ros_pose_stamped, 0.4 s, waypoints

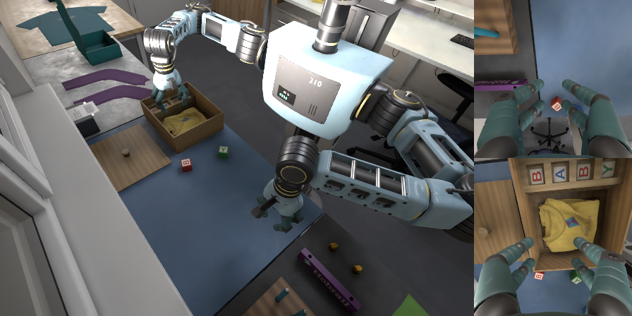R 328 -368 152, 0 0 -100, -98 19 0, 58, tips 19 -36 131, 19 38 131, -19 38 131, -19 -37 131. L 411 162 157, 0 0 -100, -15 -99 0, 26, tips 19 21 131, 19 -21 131, -19 -21 131, -19 21 131. Base. Camera 690 259 716, -48 -41 -78, -69 73 4
right_pose: {position: {x: 0.3279, y: -0.3676, z: 0.1521}, orientation: {x: 0.638, y: -0.770, z: 0.001, w: 0.001}}
right_gripper: {position: 0.0578}
right_thumb: {thumb_x: 0.0186, thumb_y: -0.0360, thumb_z: 0.1312}
right_index: {index_x: 0.0186, index_y: 0.0380, index_z: 0.1313}
right_middle: {middle_x: -0.0186, middle_y: 0.0379, middle_z: 0.1313}
right_ring: {ring_x: -0.0186, ring_y: -0.0373, ring_z: 0.1312}
left_pose: {position: {x: 0.4109, y: 0.1620, z: 0.1565}, orientation: {x: -0.997, y: 0.077, z: -0.002, w: 0.000}}
left_gripper: {position: 0.0258}
left_thumb: {thumb_x: 0.0186, thumb_y: 0.0210, thumb_z: 0.1310}
left_index: {index_x: 0.0186, index_y: -0.0210, index_z: 0.1314}
left_middle: {middle_x: -0.0186, middle_y: -0.0209, middle_z: 0.1313}
left_ring: {ring_x: -0.0186, ring_y: 0.0209, ring_z: 0.1311}
base: {forward: 0.0000, left: 0.0000, turn_left: 0.000}

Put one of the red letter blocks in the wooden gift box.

right_pose: {position: {x: 0.3555, y: -0.3112, z: 0.1518}, orientation: {x: 0.602, y: -0.799, z: -0.001, w: -0.002}}
right_gripper: {position: 0.0425}
right_thumb: {thumb_x: 0.0186, thumb_y: -0.0313, thumb_z: 0.1307}
right_index: {index_x: 0.0186, index_y: 0.0300, index_z: 0.1308}
right_middle: {middle_x: -0.0186, middle_y: 0.0299, middle_z: 0.1308}
right_ring: {ring_x: -0.0186, ring_y: -0.0304, ring_z: 0.1307}
left_pose: {position: {x: 0.4109, y: 0.1619, z: 0.1565}, orientation: {x: -0.997, y: 0.077, z: -0.002, w: 0.000}}
left_thumb: {thumb_x: 0.0186, thumb_y: 0.0204, thumb_z: 0.1313}
left_index: {index_x: 0.0186, index_y: -0.0211, index_z: 0.1317}
left_middle: {middle_x: -0.0186, middle_y: -0.0212, middle_z: 0.1315}
left_ring: {ring_x: -0.0186, ring_y: 0.0215, ring_z: 0.1313}
